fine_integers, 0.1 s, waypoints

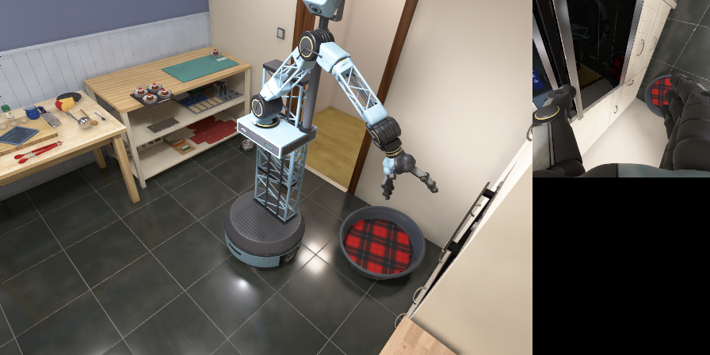R 104 864 1241, -23 53 -81, 15 -81 -57, 150, tips 0 -88 176, 30 86 178, 0 86 178, -30 85 178. Base. Camera 1188 1099 2085, -55 -51 -66, -72 69 5
10411,86393,124087,-25203,-2907,2395,15046,0,-8811,17573,3034,8567,17803,0,8565,17830,-3034,8535,17804,0,0,0

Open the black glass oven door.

11114,92481,124684,-26502,-1393,993,15025,0,-8739,17581,3034,8570,17799,0,8510,17830,-3034,8512,17845,-6,0,-7
